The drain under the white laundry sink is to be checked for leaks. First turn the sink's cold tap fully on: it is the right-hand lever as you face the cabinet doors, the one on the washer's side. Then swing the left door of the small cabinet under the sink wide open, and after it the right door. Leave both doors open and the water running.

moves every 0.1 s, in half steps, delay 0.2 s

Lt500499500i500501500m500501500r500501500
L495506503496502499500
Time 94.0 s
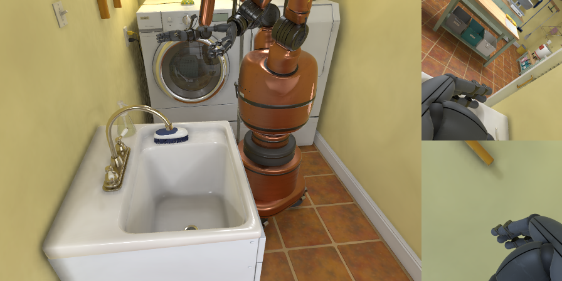C535 R446584592457493410410511542080t513490603i518589604m503590605r489590602e512518641 L497554454405506469469464588081t513510603i518411604m503411605r489410602e585494514

L487518506489506494500i500502501r500501500
L475534511480510489500t500499500m500502500r500502500
L466546514473512485500t500498501i500502501m500503500r500503500
L463550515470514484500
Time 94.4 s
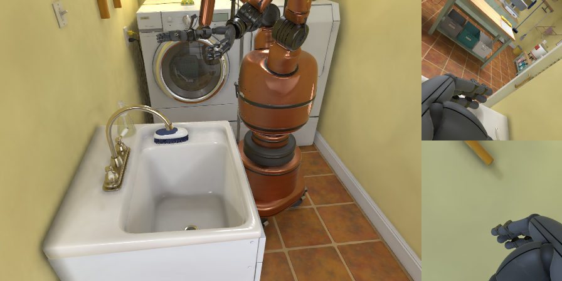C535 R446584592457493410410511542080t513490603i518589604m503590605r489590602e512518641 L494558456404508472471472592081t513509603i518413605m503412605r489411602e580496510

L463550515469514486500t500498501
L465550516469514486500t500494501r500502500
L465550516470514484500t500485502i500506501m500503500r500503500
L464548513470514484500t500498500i500503500m500504500r500503500
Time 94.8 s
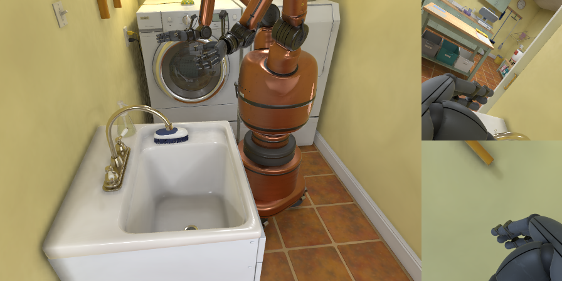C535 R446584592457493410410511542080t513490603i518589604m503590605r489590602e512518641 L486570459403514480480498598079t513506605i518414605m503414605r490414602e565502500

L463548515470516484500t500502500i500501500m500501500r500503500
L465546516470516484500t500492500i500504501m500504500
L466546514470514484500t500500499i500503499r500503500
L464546513470514484500t500496500i500503500m500502500
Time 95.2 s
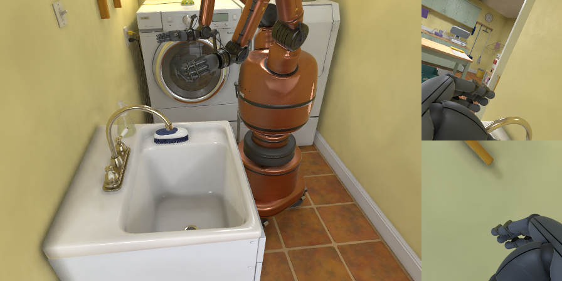C535 R446584591457493410410511542080t513490603i518589604m503590605r489590602e512518641 L478581463404523487493523597071t513501606i518418606m503417605r490418602e553511493

L462546513470514484500t501483499i500510500m500507500r500503500
L463546511470514484500t500500499i500499500m500502500
L461546508470514484500t500489499i500506500m500505500r500503500
L460544506470516484500t499508499i500495499m500501500
